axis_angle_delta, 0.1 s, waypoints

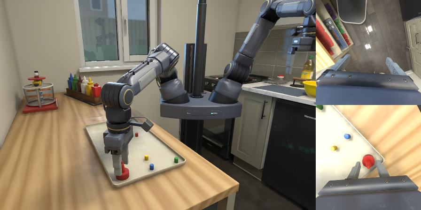R 653 -356 43, 0 0 -100, 98 -18 0, 48. L 431 309 305, 0 0 -100, 0 100 0, 110. Base. Camera 1163 -244 395, -96 0 -29, 0 100 0

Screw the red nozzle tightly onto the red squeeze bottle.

right position: -0.1 0.1 -1.5; rotation: 0.25 -0.96 0.08 0.2
left position: 0.0 0.0 0.0; rotation: 0.08 -1.00 -0.05 0.1
base: 0.0 0.0 0.0
